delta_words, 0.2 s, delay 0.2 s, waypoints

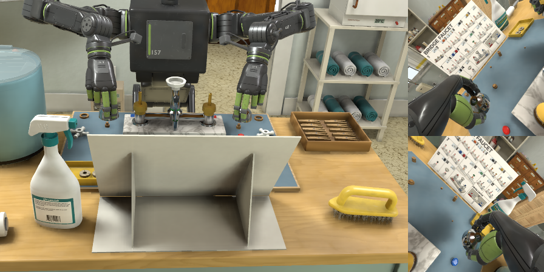R -216 614 1160, 0 100 0, 25 0 -97, 43, tips 14 16 124, 24 73 125, 6 74 125, -10 41 58, -21 40 52. L 148 614 1192, 0 100 -1, 25 1 97, 43, tips 15 -16 124, 24 -74 125, 6 -74 125, -9 -41 57, -21 -41 52. Base. Camera 744, 3 50 86, 100 -7 0

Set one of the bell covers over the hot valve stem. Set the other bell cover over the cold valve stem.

R right 37 up 38 away 80 ccw 8 close 15t501518497i499491498m500493498r500500499l500502498 L left 49 up 38 away 73 tipaway 0 close 16t501478496i499511498m500510498r499498498l500499499 B500500500
